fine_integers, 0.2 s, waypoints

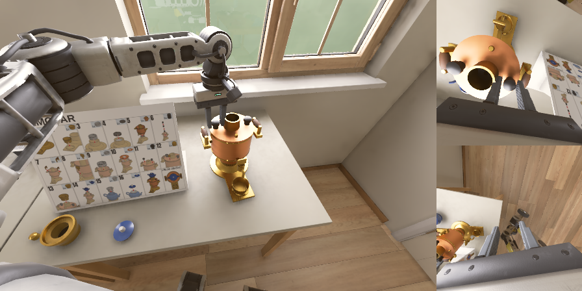R 319 -320 364, 0 0 -100, -73 -68 0, 42. L 506 98 214, 0 0 -100, -48 88 0, 30. Base. Head 11 46. Camera 119 15 524, 68 13 -72, 19 -98 0
31913,-31991,36386,-28758,12588,71,4170,50612,9755,21393,7760,-30420,11,2989,0,0,0,1899,8058

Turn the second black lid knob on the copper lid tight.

31911,-31993,36377,-28757,12587,71,4170,50557,9725,21367,14275,-27964,19,2989,5,3,3,1905,8057
